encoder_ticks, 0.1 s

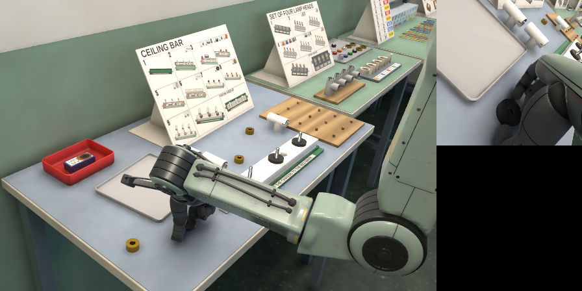R joints -12 -3 98 -37 -91 83, 484 -41 -2, 0 0 -100, 28 -96 0, 29, tips 22 22 129, 22 89 130, 8 53 89, -13 49 80. Torso joints 729. Base. Camera 57 527 624, 47 -73 -50, -82 -57 7
1917,2012,3164,1627,1011,2992,29,22,22,129,22,89,130,8,53,89,-13,49,80,729,0,0,2048

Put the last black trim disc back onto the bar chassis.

1916,2012,3161,1628,1013,2993,30,22,22,129,22,90,131,8,52,89,-13,49,79,729,0,0,2048
